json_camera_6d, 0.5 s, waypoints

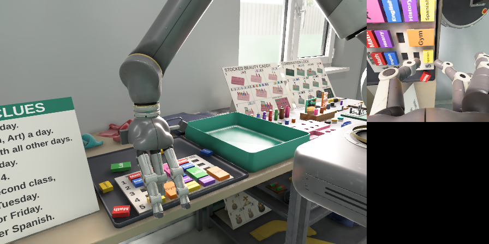R -75 157 618, 5 97 23, 46 18 -87, 33, tips 0 -30 176, 30 114 165, 0 26 178, -30 113 166. Base. Camera 387, -3 -96 -29
{"arm": {"position": [-0.075, 0.157, 0.618], "rotation": [0.888, -0.144, 0.437, 0.458, 0.183, -0.870], "gripper": 0.033, "thumb": [0.000, -0.030, 0.176], "index": [0.030, 0.114, 0.165], "middle": [0.000, 0.026, 0.178], "ring": [-0.030, 0.113, 0.166]}, "base": [0.000, 0.000, 0.000]}

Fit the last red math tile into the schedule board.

{"arm": {"position": [-0.147, 0.168, 0.583], "rotation": [0.996, -0.058, 0.068, 0.080, 0.251, -0.965], "gripper": 0.033, "thumb": [0.000, -0.029, 0.176], "index": [0.030, 0.124, 0.158], "middle": [0.000, 0.026, 0.178], "ring": [-0.030, 0.124, 0.157]}, "base": [0.000, 0.000, 0.000]}
